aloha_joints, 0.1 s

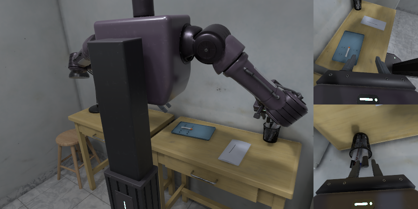R joints 11 47 -19 89 -35 -45 78, 578 -384 135, 56 -14 -82, 24 97 0, 34. L joints 35 69 -63 118 -43 1 -136, 386 119 192, 13 -65 -75, -98 -18 0, 60. Torso joints 827. Base. Camera -581 -426 656, 79 50 -37, 51 -86 -7
[0.614, 1.196, -1.106, 2.065, -0.752, 0.013, -2.373, 0.54, 0.186, 0.828, -0.333, 1.558, -0.618, -0.784, 1.354, 0.31, 0.827, 0.000, 0.000, 0.000]

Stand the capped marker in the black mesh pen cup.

[0.614, 1.196, -1.106, 2.065, -0.752, 0.013, -2.373, 0.54, 0.186, 0.828, -0.332, 1.558, -0.619, -0.784, 1.354, 0.33, 0.827, 0.000, 0.000, 0.000]
